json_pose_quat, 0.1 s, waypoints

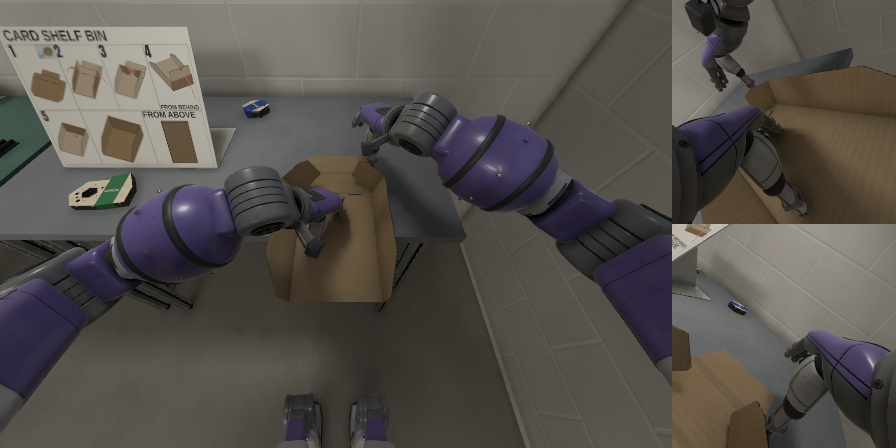R 635 -67 945, 36 11 -93, 89 27 38, 96, tips 14 -11 123, 21 106 124, 4 107 125, -12 107 122. L 429 20 875, 3 -1 -100, -82 57 -3, 96, tips 15 13 122, 21 -106 124, 4 -106 125, -12 -107 122. Base. Head 0 55. Camera 165 0 1276, 58 0 -82, 0 -100 0
{"right": {"position": [0.635, -0.067, 0.945], "rotation": [0.115, 0.584, 0.789, 0.154], "gripper": 0.096, "thumb": [0.014, -0.011, 0.123], "index": [0.021, 0.106, 0.124], "middle": [0.004, 0.107, 0.125], "ring": [-0.012, 0.107, 0.122]}, "left": {"position": [0.429, 0.020, 0.875], "rotation": [0.012, -0.462, 0.887, -0.014], "gripper": 0.096, "thumb": [0.015, 0.013, 0.122], "index": [0.021, -0.106, 0.124], "middle": [0.004, -0.106, 0.125], "ring": [-0.012, -0.107, 0.122]}, "base": [0.000, 0.000, 0.000], "head": [0.000, 0.959]}

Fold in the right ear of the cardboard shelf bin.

{"right": {"position": [0.603, -0.055, 0.950], "rotation": [0.113, 0.585, 0.789, 0.151], "thumb": [0.016, -0.012, 0.123], "index": [0.021, 0.105, 0.124], "middle": [0.004, 0.107, 0.126], "ring": [-0.013, 0.107, 0.122]}, "left": {"position": [0.429, 0.020, 0.864], "rotation": [0.006, -0.461, 0.888, -0.008], "thumb": [0.015, 0.007, 0.124], "middle": [0.006, -0.109, 0.126], "ring": [-0.013, -0.107, 0.122]}, "head": [0.001, 0.952]}
